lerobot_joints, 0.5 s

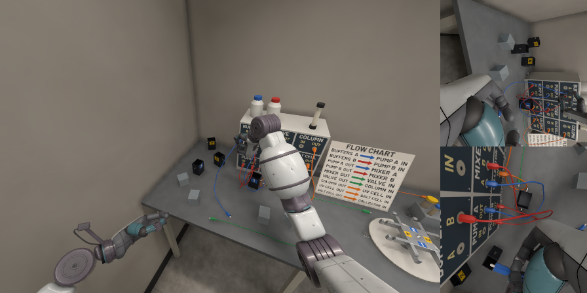R joints 48 14 -14 101 31 -97 164, 820 -131 1077, 76 55 -33, -21 -26 -94, 0, tips 25 49 134, 28 64 135, 9 56 78. L joints -8 37 1 125 -87 41 -111, 478 156 1004, 12 -97 19, -78 2 62, 7, tips 24 -39 134, 27 -78 135, 8 -54 93. Torso joints 542. Base. Camera 151 -6 1537, 81 -6 -58, -7 -100 0
{"right_j1.pos": 48.3, "right_j2.pos": 13.8, "right_j3.pos": -13.5, "right_j4.pos": 100.6, "right_j5.pos": 30.9, "right_j6.pos": -97.2, "right_j7.pos": 164.0, "right_grip.pos": 0, "right_thumb_x.pos": 25.4, "right_thumb_y.pos": 48.6, "right_thumb_z.pos": 133.9, "right_index_x.pos": 28.1, "right_index_y.pos": 63.6, "right_index_z.pos": 135.4, "right_middle_x.pos": 8.7, "right_middle_y.pos": 55.9, "right_middle_z.pos": 78.0, "left_j1.pos": -7.7, "left_j2.pos": 36.9, "left_j3.pos": 0.8, "left_j4.pos": 124.9, "left_j5.pos": -86.5, "left_j6.pos": 40.5, "left_j7.pos": -111.2, "left_grip.pos": 6, "left_thumb_x.pos": 24.4, "left_thumb_y.pos": -38.5, "left_thumb_z.pos": 133.6, "left_index_x.pos": 26.6, "left_index_y.pos": -77.5, "left_index_z.pos": 135.3, "left_middle_x.pos": 8.1, "left_middle_y.pos": -54.5, "left_middle_z.pos": 93.2, "t1.pos": 541.6, "forward.pos": 0.0, "left.pos": 0.0, "turn_left.pos": 0.0}

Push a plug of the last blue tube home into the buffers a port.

{"right_j1.pos": 52.1, "right_j2.pos": 13.7, "right_j3.pos": -13.7, "right_j4.pos": 92.6, "right_j5.pos": 29.8, "right_j6.pos": -96.5, "right_j7.pos": 163.3, "right_grip.pos": 0, "right_thumb_x.pos": 28.4, "right_thumb_y.pos": 72.5, "right_thumb_z.pos": 118.4, "right_index_x.pos": 33.1, "right_index_y.pos": 41.1, "right_index_z.pos": 117.9, "right_middle_x.pos": 8.7, "right_middle_y.pos": 56.0, "right_middle_z.pos": 78.0, "left_j1.pos": -7.7, "left_j2.pos": 36.9, "left_j3.pos": 0.8, "left_j4.pos": 124.9, "left_j5.pos": -86.4, "left_j6.pos": 40.6, "left_j7.pos": -111.2, "left_grip.pos": 6, "left_thumb_x.pos": 24.7, "left_thumb_y.pos": -38.1, "left_thumb_z.pos": 133.3, "left_index_x.pos": 26.5, "left_index_y.pos": -77.3, "left_index_z.pos": 135.5, "left_middle_x.pos": 8.1, "left_middle_y.pos": -54.5, "left_middle_z.pos": 93.3, "t1.pos": 541.4, "forward.pos": -0.2, "left.pos": 0.1, "turn_left.pos": 0.0}
